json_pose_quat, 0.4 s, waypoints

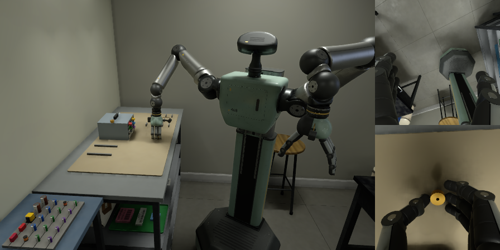R 151 -562 28, 0 0 -100, 85 53 0, 23, tips 0 -21 144, 23 19 146, 0 20 147, -23 19 146. L 495 341 330, 0 0 -100, 0 -100 0, 126, tips 0 76 145, 23 -74 147, 0 -74 147, -23 -74 147. Base. Camera 1260 393 718, -77 -50 -39, -55 83 2
{"right": {"position": [0.151, -0.562, 0.028], "rotation": [0.001, 0.483, 0.876, -0.002], "gripper": 0.023, "thumb": [0.000, -0.021, 0.144], "index": [0.023, 0.019, 0.146], "middle": [0.000, 0.020, 0.147], "ring": [-0.023, 0.019, 0.146]}, "left": {"position": [0.495, 0.341, 0.330], "rotation": [0.000, -1.000, 0.000, 0.001], "gripper": 0.126, "thumb": [0.000, 0.076, 0.145], "index": [0.023, -0.074, 0.147], "middle": [0.000, -0.074, 0.147], "ring": [-0.023, -0.074, 0.147]}, "base": [0.000, 0.000, 0.000]}

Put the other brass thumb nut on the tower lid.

{"right": {"position": [0.152, -0.562, 0.028], "rotation": [-0.002, 0.484, 0.875, 0.001], "gripper": 0.006, "thumb": [0.000, -0.010, 0.142], "index": [0.023, 0.014, 0.145], "middle": [0.000, 0.015, 0.145], "ring": [-0.023, 0.014, 0.145]}, "left": {"rotation": [-0.001, -1.000, 0.000, 0.001]}}
